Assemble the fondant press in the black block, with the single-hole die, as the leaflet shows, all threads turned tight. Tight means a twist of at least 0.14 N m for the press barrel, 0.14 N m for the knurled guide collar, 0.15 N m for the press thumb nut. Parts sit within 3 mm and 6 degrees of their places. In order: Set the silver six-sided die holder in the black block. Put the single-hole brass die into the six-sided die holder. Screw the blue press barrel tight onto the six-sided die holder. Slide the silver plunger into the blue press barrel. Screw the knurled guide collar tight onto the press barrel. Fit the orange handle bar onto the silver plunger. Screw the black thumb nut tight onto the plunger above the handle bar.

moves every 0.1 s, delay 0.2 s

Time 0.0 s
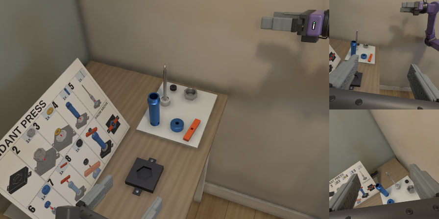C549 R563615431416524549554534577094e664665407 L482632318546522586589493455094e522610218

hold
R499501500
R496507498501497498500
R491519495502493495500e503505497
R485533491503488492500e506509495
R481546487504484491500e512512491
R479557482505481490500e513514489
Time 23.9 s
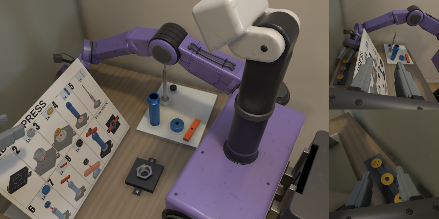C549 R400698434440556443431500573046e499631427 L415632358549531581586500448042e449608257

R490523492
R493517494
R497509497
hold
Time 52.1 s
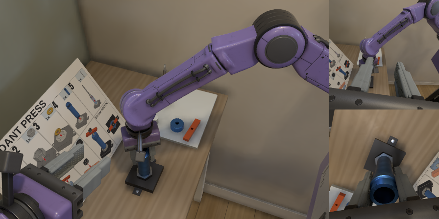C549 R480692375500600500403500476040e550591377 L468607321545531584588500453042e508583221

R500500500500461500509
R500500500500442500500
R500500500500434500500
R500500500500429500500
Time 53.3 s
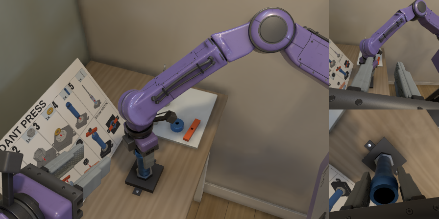C549 R480692375500600500566500425049e552599396 L468607321545531584588500453042e507583221

R500500500500427500500
R500500500500427500500
R500500500500427500500e503520513
R501500500500427500500
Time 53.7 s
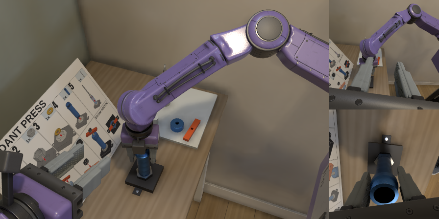C549 R480692375500600500600500505049e553606402 L468607321545531584588500453042e508583221

R501500500499427500500
R500500500499427500500
R500500500500427500500e502520508
R500501500500427500500
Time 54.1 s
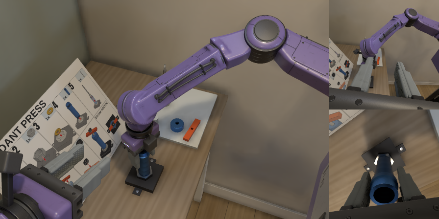C549 R480692375500600500559500581049e554612406 L468607321545531584588500453042e508583221

R500501500500428500500
R500500500500433500500
R500500500500445500494e503512504
R500500500500481500500
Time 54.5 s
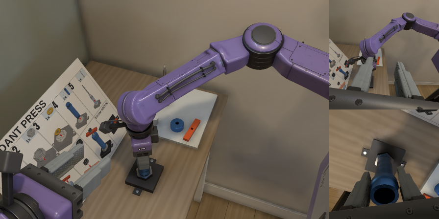C549 R480692375500600500474500597049e555619409 L468607321545531584588500453042e508583221

R501501500500520500494
R500500500500551500500e499488497
R500500500500566500494
R500500500500572500500e499484495
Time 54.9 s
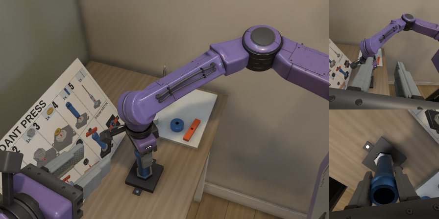C549 R480692375500600500459500591041e555621409 L468607321545531584588500453042e508583221

R500500500500573500500
R500500500501573500500e499483493
R500500500501573500500
R500500500501573500500e498483491
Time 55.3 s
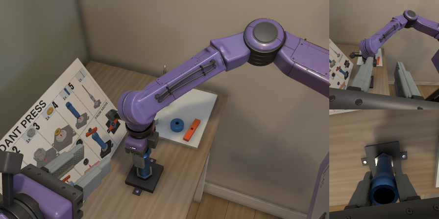C549 R480692375500600500543500590041e554615407 L468607321545531584588500453042e508583221

R500500500500573500500
R500500500500573499500
R500500500500573499500e498483487
R500500500500573499500
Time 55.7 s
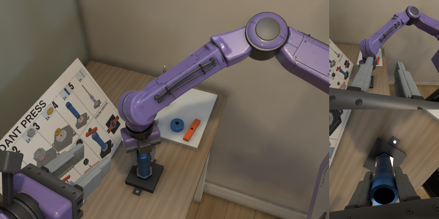C549 R480693375500600500597500523041e554609404 L468607321545531584588500453042e507583221

R501500500501573500500
R501500500501573500500e497483483
R500500500501573500500
R500500500500573500500
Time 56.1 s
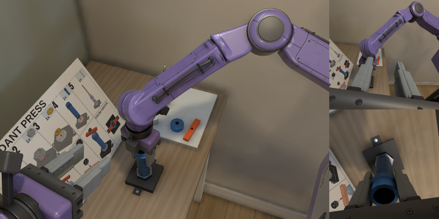C549 R480693375500600500578500438040e553602399 L468607321545531584588500453042e507583221

R500500500500573500500
R500500500500573500500
R500500500501573500500e497489478
R500500500501573500500
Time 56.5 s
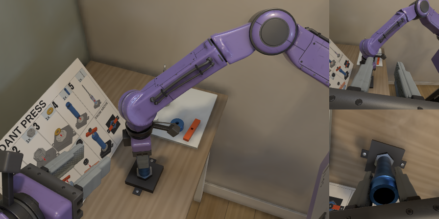C549 R480693375500600500500500400040e552597392 L468607321545531584588500453042e507583221

R500500500501572500500
R500500501500567500500
R500500501500558500500
R500500501500538500500
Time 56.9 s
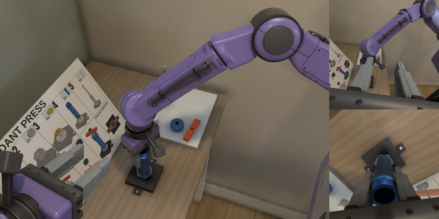C549 R480693375500600500422500437040e551593384 L468607321545531584588500453042e508583221

hold
hold
hold
hold
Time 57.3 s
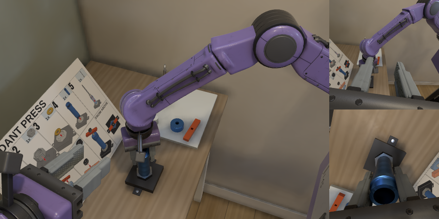C549 R480693375500600500403500476040e550591378 L468607321545531584588500453042e508583221

R500500500500481500510
R500500500500461500508
R501500500500442500500e502506522
R501500500500434500500
R500499500500429500500
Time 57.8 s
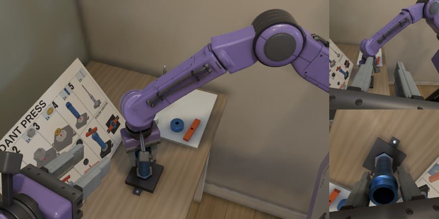C549 R480693375500600500410500457048e550592380 L468607321545531584588500453042e508583221

R500500500500428500500
R500499500500427500500e503513524
R501500500500427500500
R500500500500427500500
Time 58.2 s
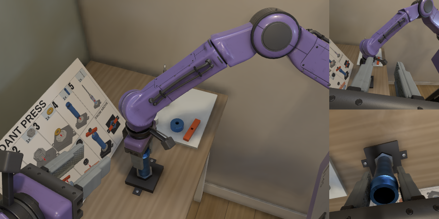C549 R480693375500600500471500404048e551595388 L468607321545531584588500453042e508583221

R500500500500427500500e503517521
R500500500500427500500
R500500500500428500500
R500500500500428500500
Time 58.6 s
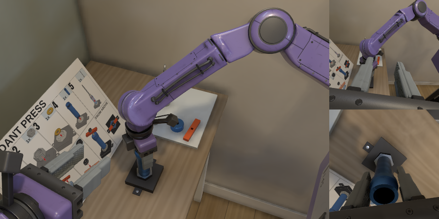C549 R480693375500600500557500418048e552600396 L468607321545531584588500453042e508583221

R500500500500427500500e503519515
R500500500500427500500
R500501500500427500500
R500500501499428500500e502519511
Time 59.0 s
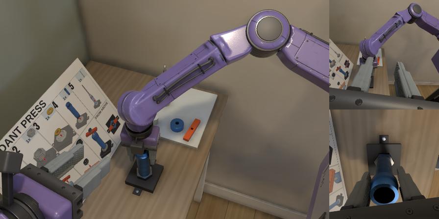C549 R480693375500600500600500493048e553606402 L468607321545531584588500453042e507583221

R501500500499427500500
R501500500500427500500e503519510
R500500500500428500500
R500500500500433500500
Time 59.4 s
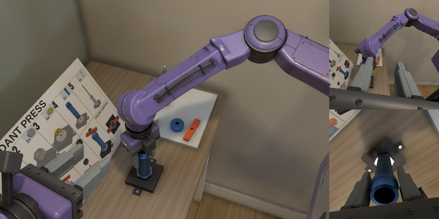C549 R480693375500600500568500573048e554613406 L468607321545531584588500453042e508583221

R500500500499445500494e502513505
R500500500500479500500
R500500500500517500494e499499499
R500500500500547500500
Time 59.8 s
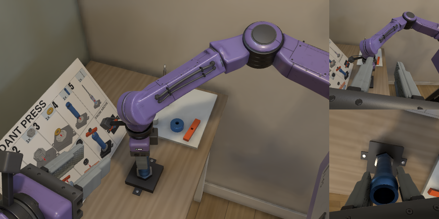C549 R480693375501600500492500600042e554618408 L468607321545531584588500453042e508583221

R500500500500561500500
R500500500501567500500e499484494
R500500500501568500494
R500500500501568500500
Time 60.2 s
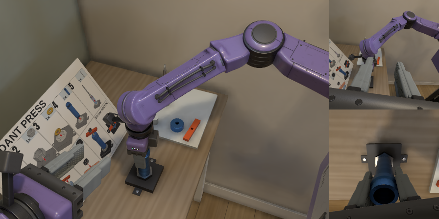C549 R480693375500600499529500596041e554616408 L468607321545531584588500453042e508583221

R500500500501568500500e498484491
R501500500500568500500
R501500500500568500500
R500500500500567499500
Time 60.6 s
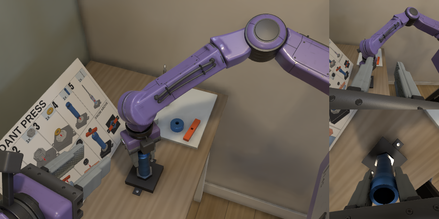C549 R480693375500600500590500543041e554610405 L468607321545531584588500453042e507583221

R500500500500567499500
R500500500500568499500e497485485
R501500500501568500500
R501500500501568499500
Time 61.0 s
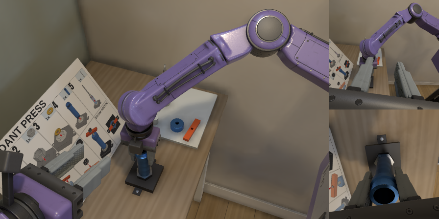C549 R480693375500600500593500462041e553604400 L468607321545531584588500453042e507583221

R500500500500567499500e497487482
R500500500500568500500
R500500500500568500500
R500500500501568500500
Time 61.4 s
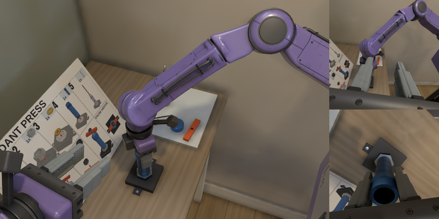C549 R480693375501600500534500406041e552598394 L468607321545531584588500453042e507583221

R500500500501566500500e497490480
R500500500501560500500
R500500501501553500500
R500500501500544500500
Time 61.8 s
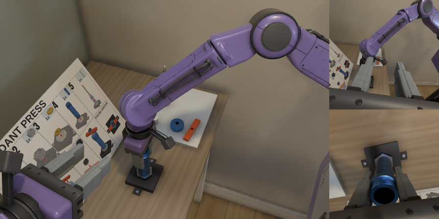C549 R480693375500600500454500411041e551594387 L468607321545531584588500453042e508583221

R500500500500537500500
R500500500500527500500
R500499500500519500500
R500499500500512500500
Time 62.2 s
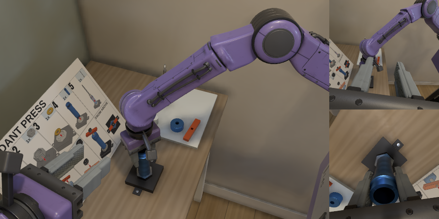C549 R480693375500600500413500451040e550592381 L468607321545531584588500453042e507583221

hold
hold
hold
hold
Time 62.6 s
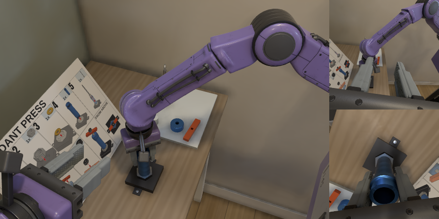C549 R480693375500600500406500466041e550592380 L468607321545531584588500453042e507583221

hold
hold
hold
R500499500500501500515
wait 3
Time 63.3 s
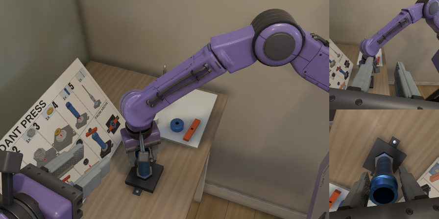C549 R480693375500600500406500467056e550592380 L468607321545531584588500453042e507583221

hold
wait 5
R501487500500482500500
R501474500500463500494
R500462500500448500500
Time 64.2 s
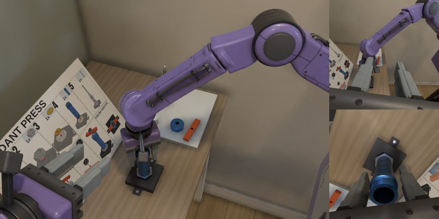C549 R480693375500600500406500466056e550592379 L468607321545531584588500453042e507583221

R502460503499444499494e514491523
R507462517497447495500e513498531
R514467533495451491494
R519474545495451485500
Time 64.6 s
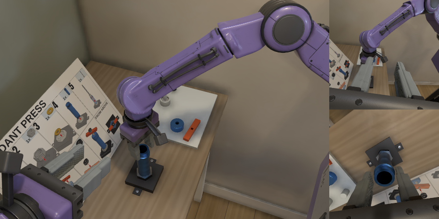C549 R481680375501600500442500419044e554588385 L468607321545531584588500453042e507583221

R522480549496448482496
R521484549499447481500
R519487547502447481500
R517489544506448482500e498510505
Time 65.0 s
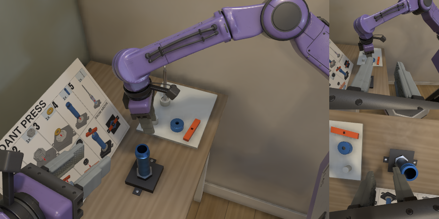C549 R487671391518598500500500400034e557590396 L468607321545531584588500453042e508583221

R516489543508449484500
R514490543511450486500
R512490543512452488500
R510491542514453490500e518490517
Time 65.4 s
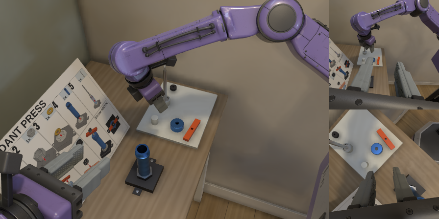C549 R492667407531592523560500420034e556594399 L468607321545531584588500453042e507583221

R508491540514455492500e525490524
R507491541515456494500e531491529
R506492541514457496500e537493533
R506492544514458498500e544497537
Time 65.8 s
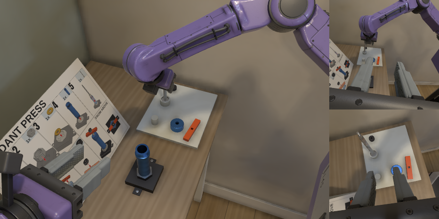C549 R496663422519583553594500466034e562591404 L468607321545531584588500453042e507583221

R506494544514460500500e549503540
R504497540512466501500e546509536
R503502533509474502500
R501503521506484502500
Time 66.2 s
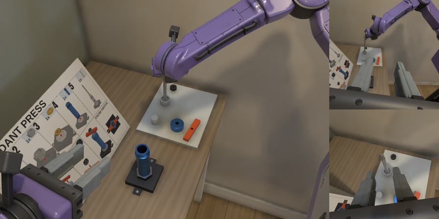C549 R498661437489572569599500516034e577589417 L468607321545531584588500452042e507583221

hold
hold
hold
hold
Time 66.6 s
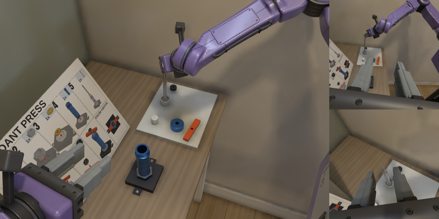C549 R498662444474567570594500535034e587593425 L468607321545531584588500453042e508583221

R497511507
R494522513
R493531518
R493531519
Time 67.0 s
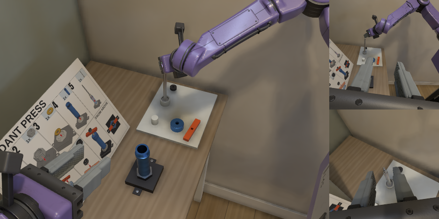C549 R497663445474567570594500534034e587593425 L468607321545531584588500453042e508583221

R494529517e491518504
R495524514
R498515509
R499506504500500500500
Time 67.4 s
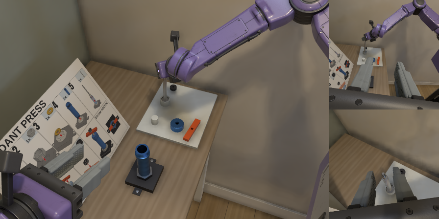C549 R495674451475567570594500534034e583598426 L468607321545531584588500453042e508583221

hold
hold
hold
R500500500500500500492
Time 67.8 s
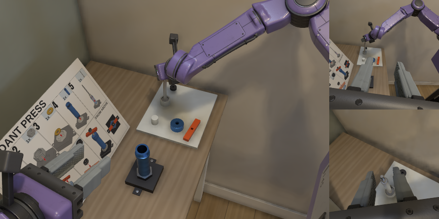C549 R494677453475567570594500534034e581601426 L468607321545531584588500453042e508583221

hold
R500500500500500500492
hold
R500500500500500500492
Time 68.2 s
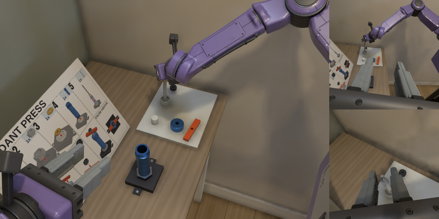C549 R494677453475567570594500534018e581601426 L468607321545531584588500453042e508583221

hold
R500500500500500500495
hold
hold
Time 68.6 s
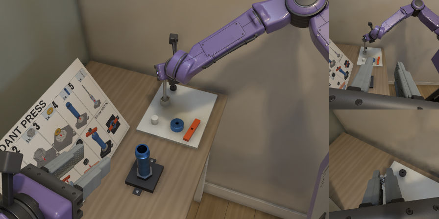C549 R494677453475567570594500534011e581601426 L468607321545531584588500453042e508583221

hold
Re502504503
Re505510506
Re507515509
R501495501e508512508
R500483501e508501504
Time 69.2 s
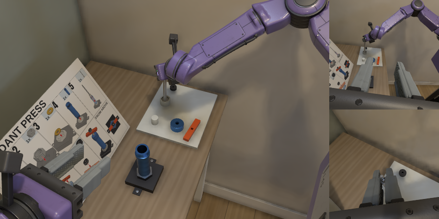C549 R494677453475567570594500534011e582602427 L468607321545531584588500453042e508583221

R500472499e509492501
R500465496e508488499
R500465485e505486497
R499470469e498482492
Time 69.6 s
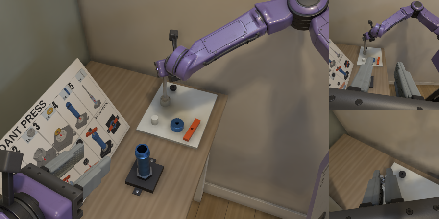C549 R494672453475567570594500534011e585604429 L468608321545531584588500453042e507583221

R498475453e491481488
R498479443e485480484
R498481438e483479481
R498483437e480478477
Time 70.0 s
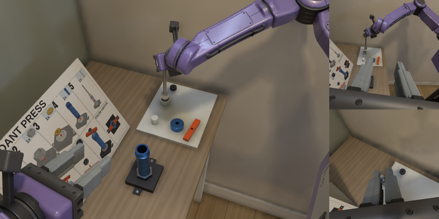C549 R494661444475567570594500534011e585598427 L468607321545531584588500453042e507583221

R498484436e478478473
R498485437e477479470
R498486436e477479467
R497486436e477480465
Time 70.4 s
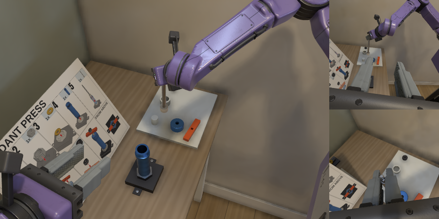C549 R494655422475567570594500534011e578591419 L468607321545531584588500453042e507583221

R497486436e478481462
R497486437e479482460
R498486437e481484457
R498487437e482486455
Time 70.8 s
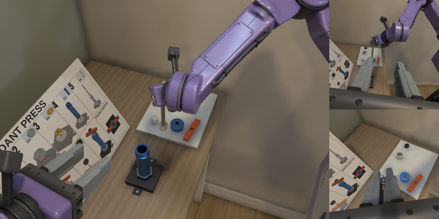C549 R493650399475567570594500534011e570583407 L468607321545531584588500452042e507583221

R498487437e484489454
R497487437e485491453
R497488437e487494452
R496488438e487499454
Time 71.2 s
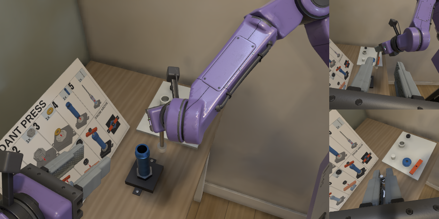C549 R492645377475567570594500534011e564578391 L468607321545531584588500453042e507583221

R496491444e488503459
R495493457e490505468
R496497472
R497499487
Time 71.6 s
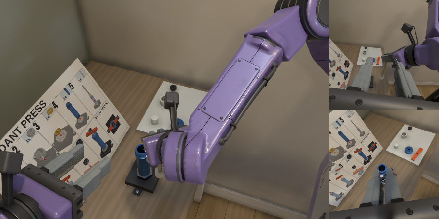C549 R491641355475567570594500534011e559577374 L468607321545531584588500453042e508583221

R499500496
hold
hold
hold
